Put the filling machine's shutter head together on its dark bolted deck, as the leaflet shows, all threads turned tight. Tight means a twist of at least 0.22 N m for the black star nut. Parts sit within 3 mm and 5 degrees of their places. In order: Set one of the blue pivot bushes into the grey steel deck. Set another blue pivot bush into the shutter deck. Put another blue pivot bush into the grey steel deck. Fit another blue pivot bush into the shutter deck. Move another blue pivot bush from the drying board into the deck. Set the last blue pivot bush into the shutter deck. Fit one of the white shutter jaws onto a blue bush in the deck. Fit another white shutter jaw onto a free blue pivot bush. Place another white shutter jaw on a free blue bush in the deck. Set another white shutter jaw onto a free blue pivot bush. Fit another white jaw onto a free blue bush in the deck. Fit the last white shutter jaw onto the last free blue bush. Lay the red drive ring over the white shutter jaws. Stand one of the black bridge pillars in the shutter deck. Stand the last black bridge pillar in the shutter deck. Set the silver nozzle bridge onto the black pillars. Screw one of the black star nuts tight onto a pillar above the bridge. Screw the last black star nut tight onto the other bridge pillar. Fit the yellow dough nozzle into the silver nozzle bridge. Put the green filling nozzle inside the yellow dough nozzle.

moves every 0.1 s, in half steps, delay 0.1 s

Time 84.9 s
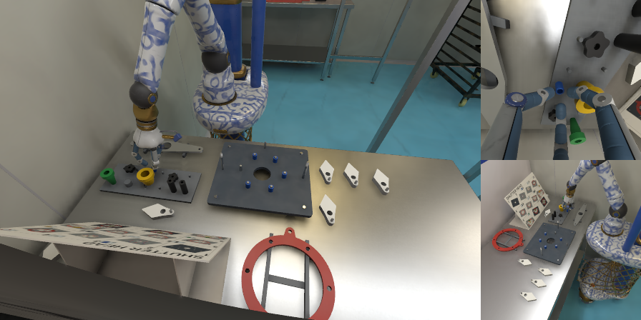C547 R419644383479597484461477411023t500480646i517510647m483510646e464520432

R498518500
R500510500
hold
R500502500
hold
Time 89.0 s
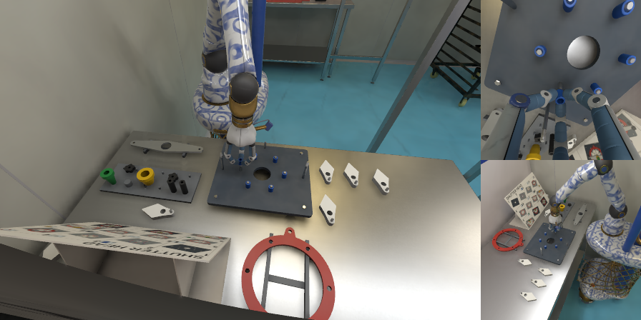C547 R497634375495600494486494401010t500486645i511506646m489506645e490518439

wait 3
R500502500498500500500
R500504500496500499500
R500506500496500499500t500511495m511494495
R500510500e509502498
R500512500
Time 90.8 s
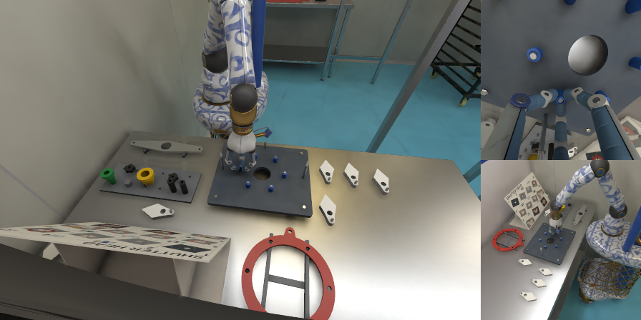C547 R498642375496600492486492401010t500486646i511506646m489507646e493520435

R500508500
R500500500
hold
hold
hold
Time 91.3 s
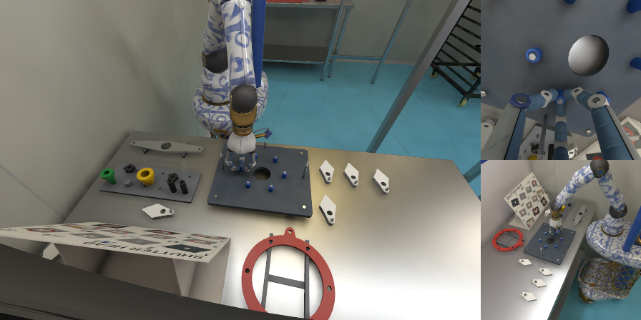C547 R498642375496600492486492401010t500486646i511506646m489507646e493520435

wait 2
R500498500t500508496i490493494m509495495
Rt500503498i496497498m503498498
R500498500t500499500i501500500m499500500
Rt500499500i501501500m499501500
Rt500499500i501501500m499501500
R500496500t500498500i502501500m498501500
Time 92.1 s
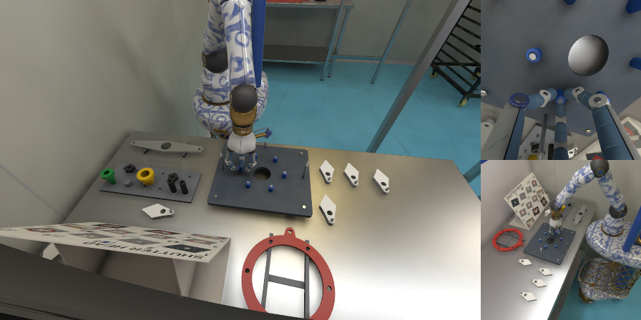C547 R498642375496600492486492401014t500484646i513507646m487508646e493520435

R500482500t500495500i505503500m495503500
R506466501t500489500i510506500m490506500
R530456503500502498500t500485500i514509500m486508500
R556452505502506499500t500482501i516510501m484509501
R587452506502510499500i513508500
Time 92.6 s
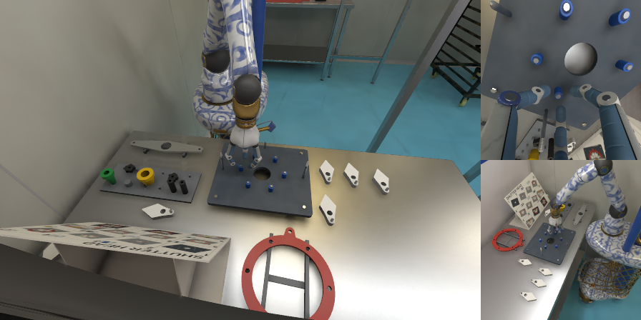C547 R502635375497600492485492401041t500470646i524514646m475514646e492518439

R607456507502512499500m493504500
R617458509505512497500t500498500
R619460510505512497500m498501500
R621464510503512497500
R621474510503512497500
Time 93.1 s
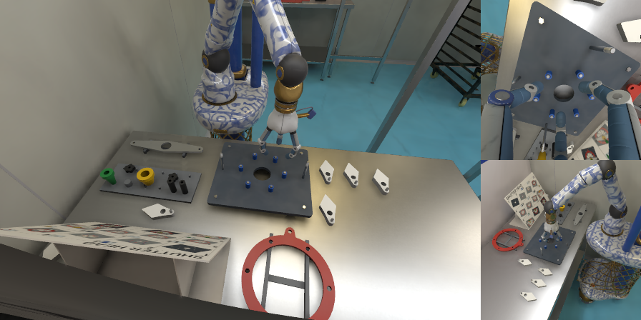C547 R531623378497600496475495403063t500460647i534520646m466520647e500518442

R617506511503512497500
R611542510503510497500
R609562509503510497500
R603566508503510497500
R591562507503510497500
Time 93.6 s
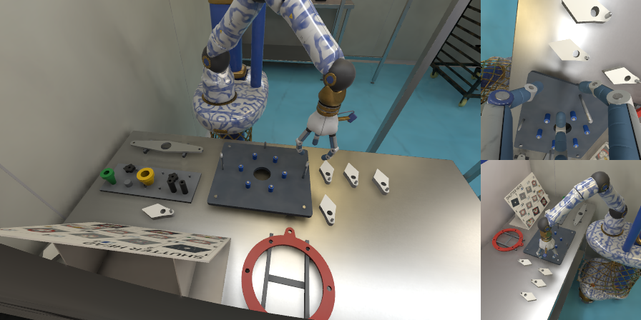C547 R561630380499600499465498406063t500460647i535520646m466520647e515528438

R574556507503508497500
R550548504
R528540503499502498500
R510528500
R502516499
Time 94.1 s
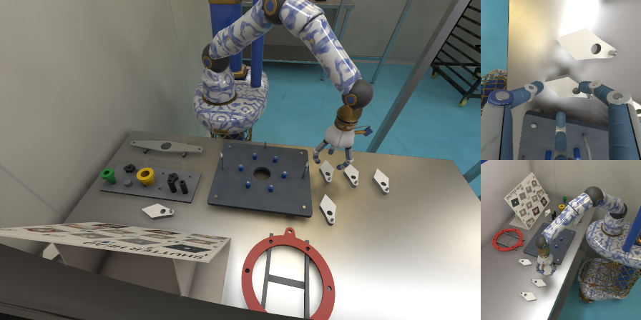C547 R576643381500600500460500408063t500460647i535520646m466520647e527540433

hold
hold
hold
R498500500
R498502500500502500500
R500514498500504500500
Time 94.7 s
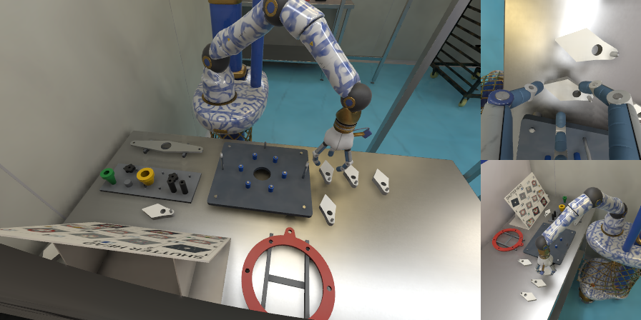C547 R576644381500600500460500408063t500460647i535520646m466520647e528541433

R503526497502506500500
R503530497
R502528500500502500500
R500520502
R500512502
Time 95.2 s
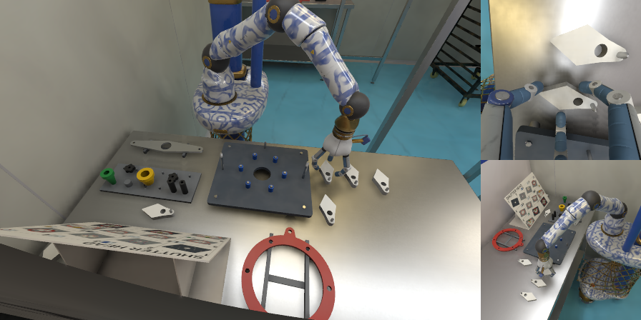C547 R576651381500600500457500410063t500460647i535520646m466520647e530544431

R498506500
hold
R500500500
hold
Rt500503500i498499500m503499500
Rt500505500i496498500m505498500
Rt500505500m504497500
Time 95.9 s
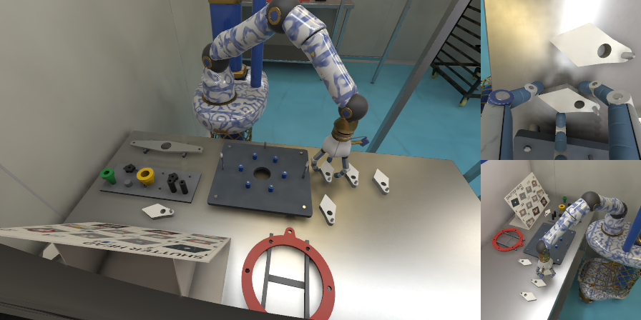C547 R576652381500600500457500410062t500461647i534520646m466520647e530545431

Rt500505500i496498500m504497500
Rt500505500i496497500m504497500
Rt500501500m501500500
Rt500502499i499499500m502499499
Rt500506498i494497498m508495497
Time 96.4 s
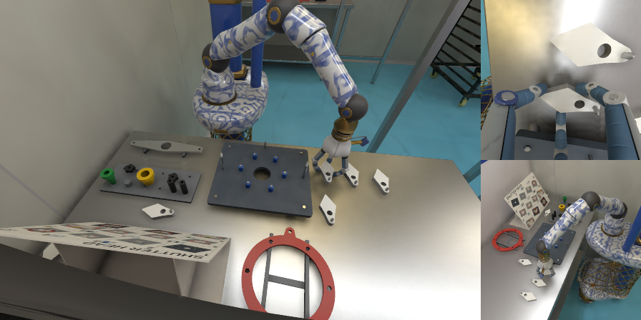C547 R576652381500600500457500410052t500467647i530517647m470517647e530545431

Rt500511496i488494496m514491495
Rt500513496i485492495m517490494
R500496500
R498482500
R496464499i486494495
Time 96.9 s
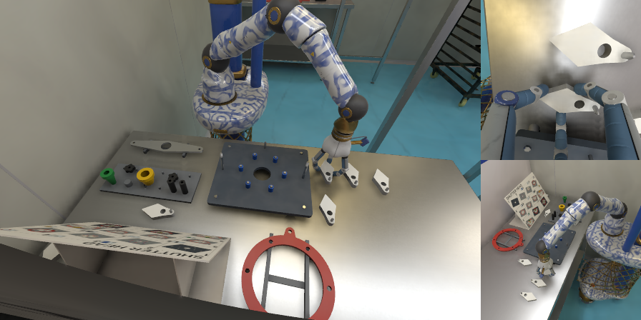C547 R576652381500600500457500410047t500470646i528515646m471517646e530545431

R487444495502496500500i486495495
R474428490502490500500t500510497
R457416484503484503500
R443408478505480503500
R436404475505478503500
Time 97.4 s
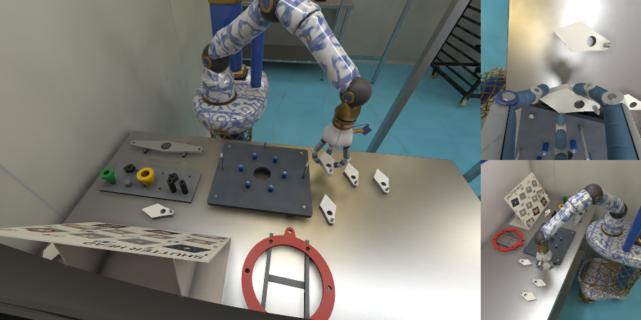C547 R571637379500600501463501407047t500470646i528515646m471517646e523537433

R431408471505476503500i485496495m516490494
R419430468507470504500
R406456461509466504500
R397488457511464505500
R397512459512464503500
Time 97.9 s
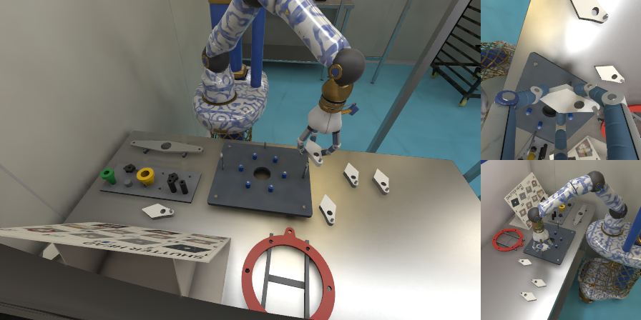C547 R551617371496600507487506401047t500470646i527516646m471517646e510529431

R399536460512464503500
R402548462510466502500e476520461
R415550468508470500500e482522465
R432544474506476499500e483520469
R455538481504484501500
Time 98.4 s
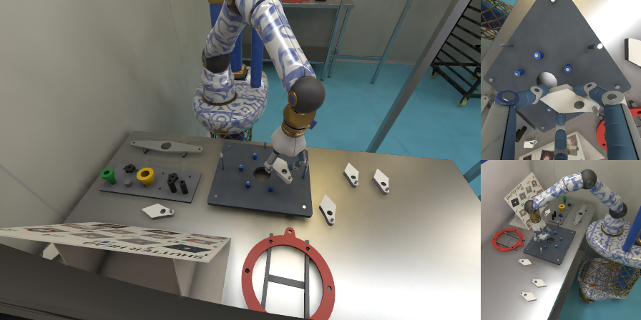C547 R525626361491599515517516403047t500470646i527516646m471517646e502532422

R476534490502492500500
R491524496i485497495
R496512499
R500504500500500502500
R500502500
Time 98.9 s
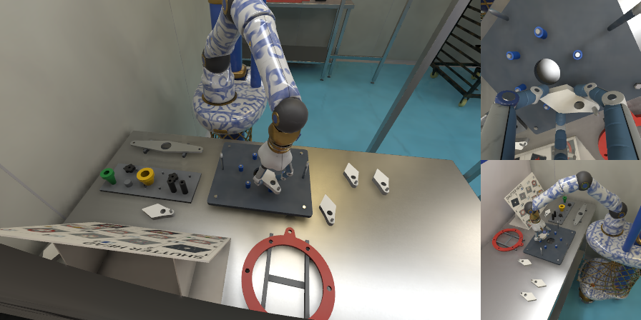C547 R518633359490598516525518405047t500470646i526517646m470517646e501536418

hold
R500500502
hold
hold
R500500500
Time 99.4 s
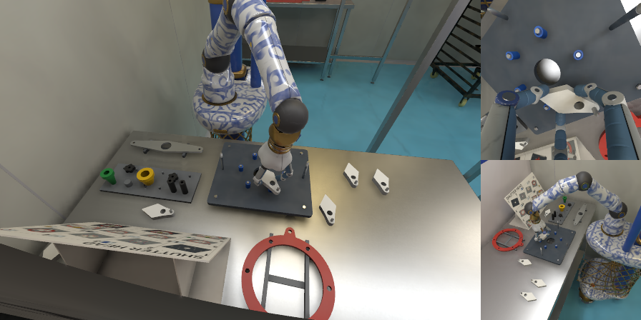C547 R518634359489598516525518405047t500470646i526517646m470517646e501536418

R502504500
R503506503498498501500
R501510502
R500510502i487495496m518491494
R498510500
R500506500
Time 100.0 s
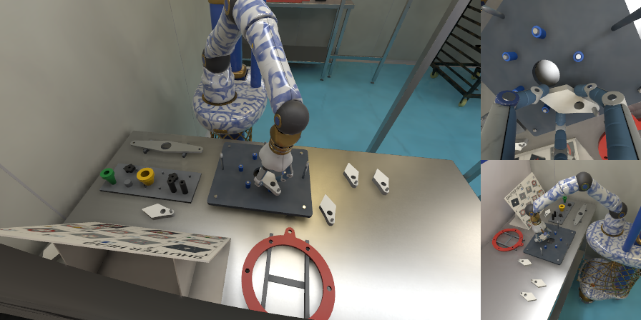C547 R518636359489598515526517405047t500470646i526517646m470517647e502536418

R500504502
R499502506
R497502505
R497502505t499508498
R497502503495500497500
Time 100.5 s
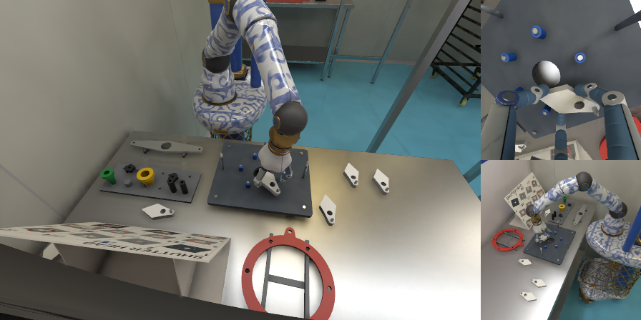C547 R518637360489598515526517405047t500471646i527517646m470517647e502536418

R497506505489500493500
R497508505486500490500
R497510503484500490500
R497510503484500490500
R499508504486500490500
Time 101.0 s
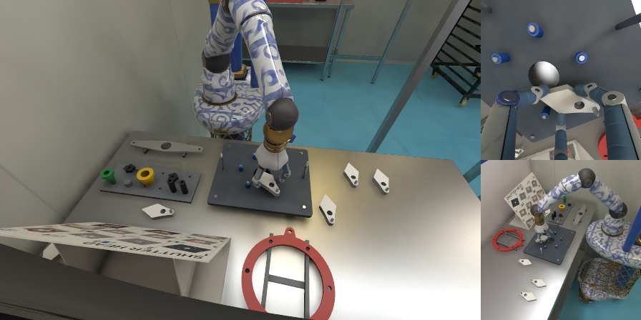C547 R518639360495600505526507404047t500471646i527517646m470517647e499532421

R500508502
R500510500
R500512500
R500512500
R500510502498500500500
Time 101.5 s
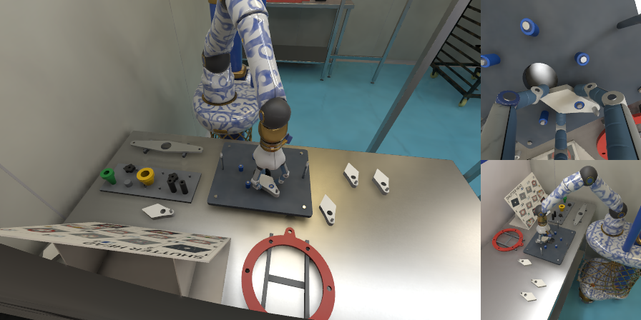C547 R518642361499600499527500404047t500470646i527517646m470517647e498530423

R500508500t499508497i487497496
hold
hold
R500500500t499507498i488497496m516492494
R500498502t500503499i495499499m508496498
Rt500499500i501500500m500500501
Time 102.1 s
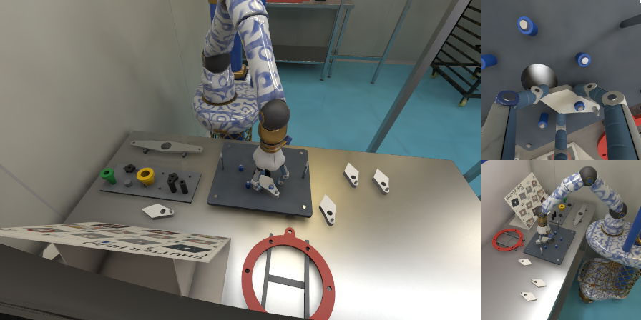C547 R518643361499600498527499404047t500471646i527517646m470517647e498530422

R500498500m499500500
Rt500498500i501501500m499500500
R500496500t500498500i501501500m499501499
R500488500t500496500i503502500m497502500
R500476500t500493500i505503500m496502499
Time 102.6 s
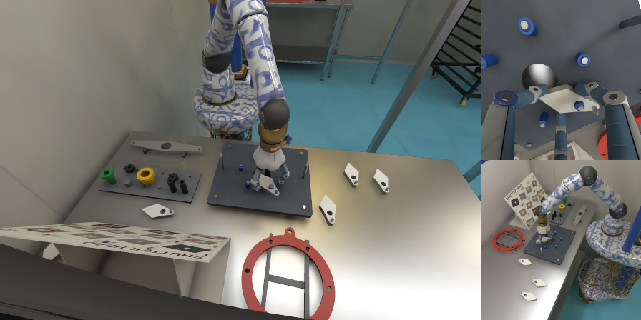C547 R518642361499600498527499404053t500468646i529518646m468519647e498530423

R500462500i504502500m497501500
R500454500m499500500
R500456500i502500500m501500500
R500462500
R500478500
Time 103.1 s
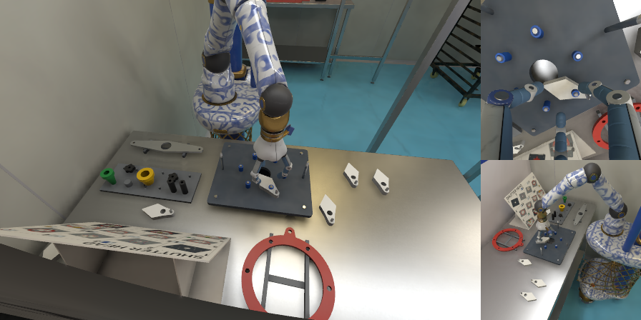C547 R518632361499600498526498404063t500461646i534520646m465520647e496527426

hold
hold
hold
R482500496500492500500t500505500i496497500m505497500
R462500489500484500500t500510500i491495500m509494500
R439502481500474500500t500511500i490494500m510494500
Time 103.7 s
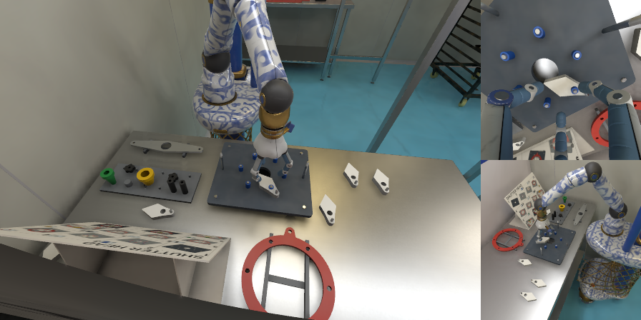C547 R517631360499600498529499404061t500462646i534519646m467520647e495526427

R424504476500466500500t500511500i490495500m510494500
R402506471502456500500t500511500i490494500m510494500
R387506465502450500500t500510500i490494500m510494500
R379510463500448500500t500501500i498498500m503498499
R381512464500448500500t500505498i493496497m508495496
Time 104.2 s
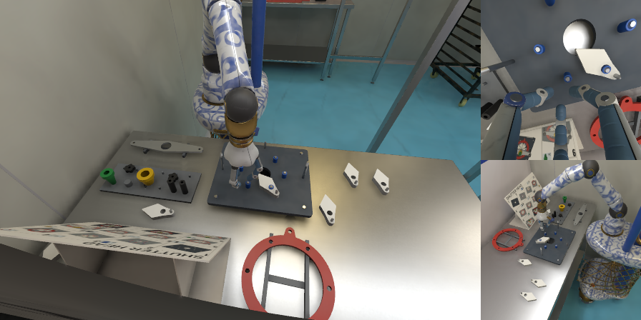C547 R495632354499600499559500419025t500480646i519511646m482510647e484527423

R381512464500446500500t500503500i497499500m502499500
R381512464500446500500t500504499i495498499m504498499
R379514463500446500500t500506497i492495496m508496496
R383514466500448500500t500499501i501500501m499501501
R394514469498454500500t500501500i498499499m502499499
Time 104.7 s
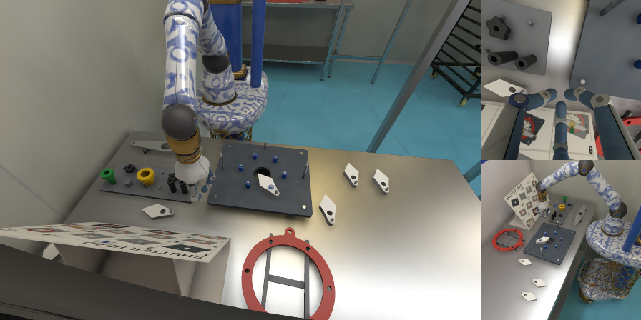C547 R463635344500600500590500456011t500486644i511507644m489506644e466533415

R414514473498460500500t500497502i504502503m495502503
R441518482500472502500t500501500i499499500m501499500
R467522490500484502500t500505498i494496497m506496497
R484520496t500499501i502501501m498501501
R496514499
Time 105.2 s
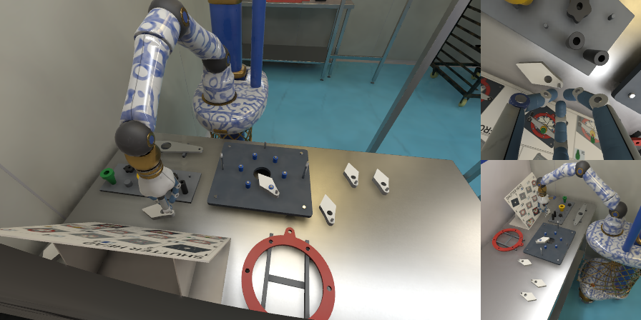C547 R443640339500600501599500485008t500487645i510506644m490506644e455542411

hold
R502502500
hold
hold
R502514500
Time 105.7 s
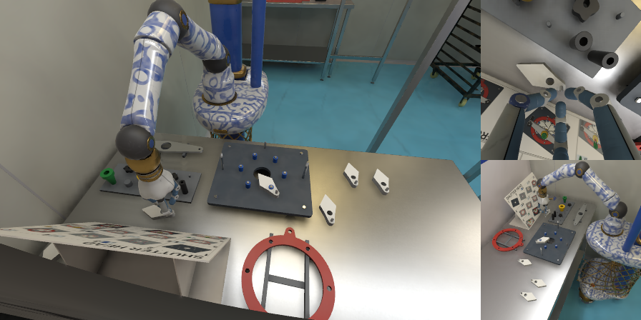C547 R443642339500600500599500486016t500484646i514508646m486508646e454543410

R502526500
R502530500
R500526500
R500518502
R500510500
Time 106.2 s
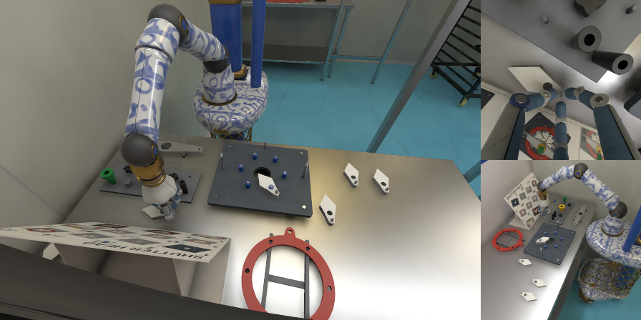C547 R443648339500600501599500486016t500484646i514508646m486508646e454545408

R500504500
hold
hold
Rt500504500i496498500m504498500
hold
Rt500499500i496498500m504498500
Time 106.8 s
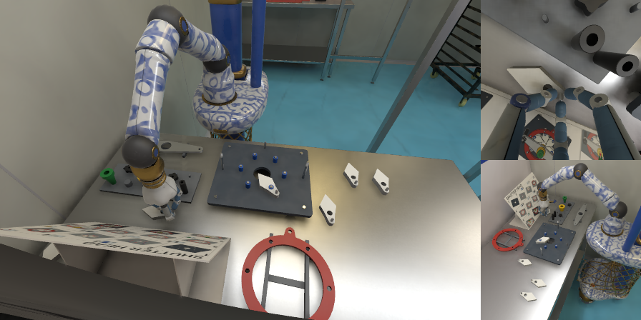C547 R443649339500600500599500486012t500486646i513507647m488507646e454546408

Ri496498500m504498500
Ri496498500m504498500
Ri495497500m504498500
Rt500505498i493496496m507496496
Rt500512495i485492490m514492490
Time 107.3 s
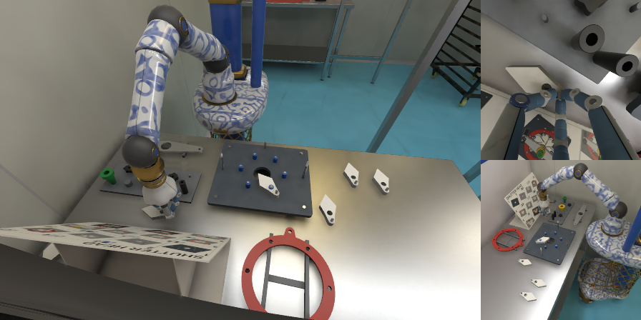C547 R443649339500600500599500486007t500484646i509504648m491505647e454546408

Rt500517491i480490484m519489484
hold
R500490500i483490487m517489487
R500474500
R511456505i484489488
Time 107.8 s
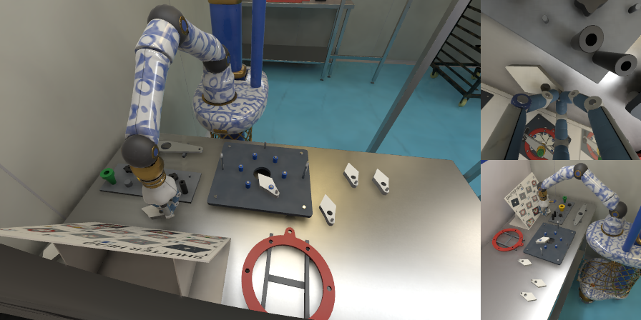C547 R443648339500600500599500486001t500488645i505504645m494504645e454546408

R533444510500498502500
R559438518501498504500
R581436523501496504500
R596442529501496506500
R606456531501496506500
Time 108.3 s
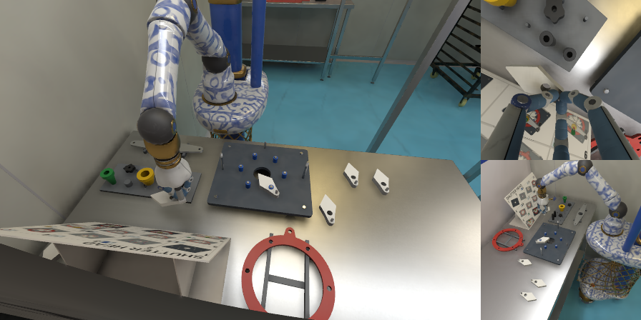C547 R456633342497600500599503488001t500488645i505504645m494504645e461536414

R611474533501496506500i485489488m516488488
R613488533501494506500
R615494534501494506500
R617496534503496507500
R617496534503496507500e561494510
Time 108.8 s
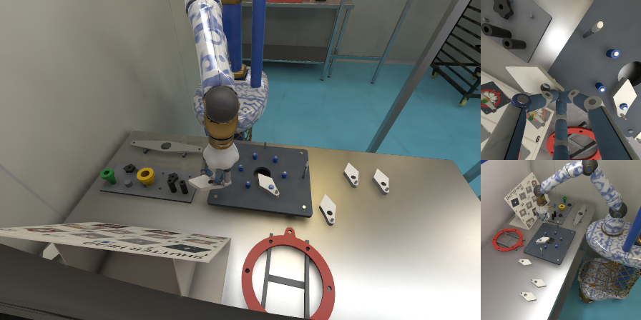C547 R486628351491600499599509492001t500487645i505503645m494504645e476527421

R615500535501494506500e561496510
R615500535501494506500
R615500534501496504500m515487488
R615502534501496504500
R615502534501496506500
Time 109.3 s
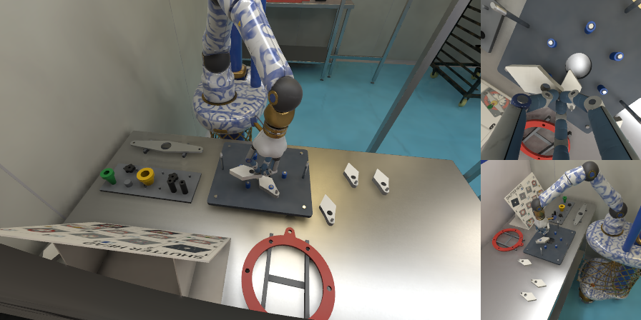C547 R516628360485599499599515496001t500487645i505503645m494504645e491527424

R608502532501496506500
R594504528501496504500i486489489
R571510521501496502500
R544520513
R521522507
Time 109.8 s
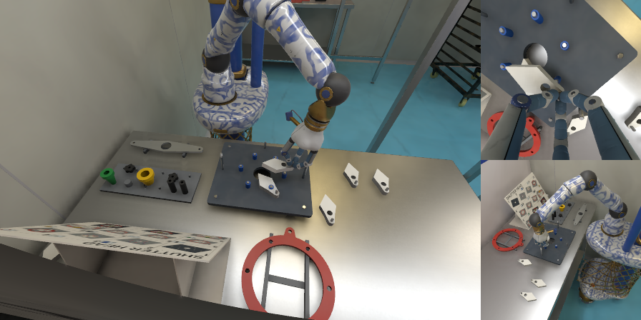C547 R540630367481598500598519500001t500487645i505503645m494503645e505532423

R508516502500500500500
R500510500
hold
hold
hold
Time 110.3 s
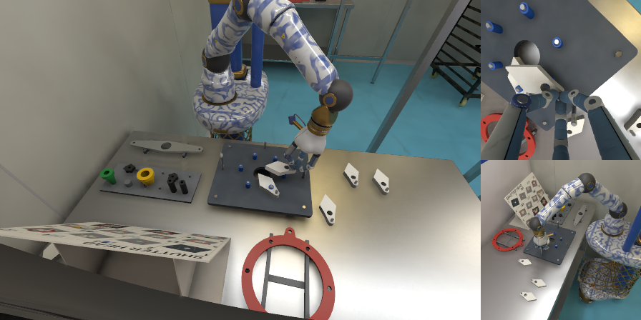C547 R542633367481598500598519500001t500487645i505503645m494503645e507535422

Rt500516491i487489489m515487488
hold
hold
R502502500500498502500
R504506501501496506500
R506508499500496508500
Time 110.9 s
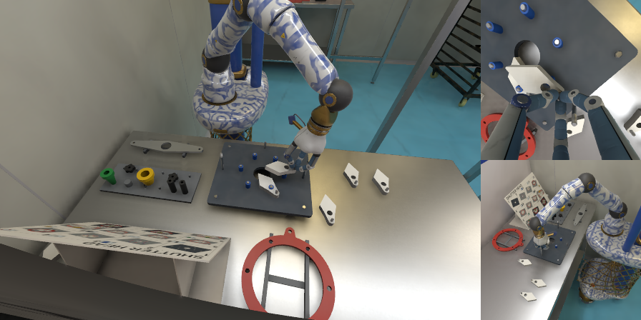C547 R542633367480598499598520500001t500487645i506503645m494503645e507535422

R506510499
R504510501
R500510500
R500508500
R498506500
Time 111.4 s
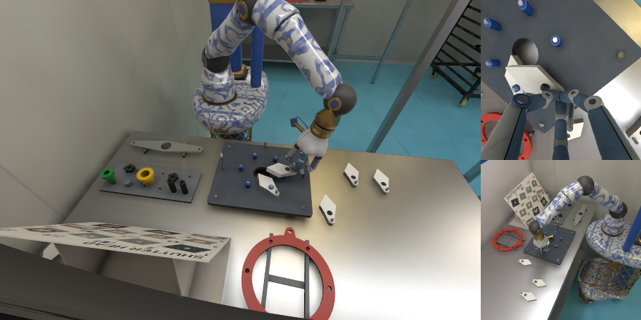C547 R543636367477597499597523502001t500487645i506503645m494503645e510537421

R496504501
R494502501
R494502501
R494502499500500498500
R496498499500500492500t500517490i487489490
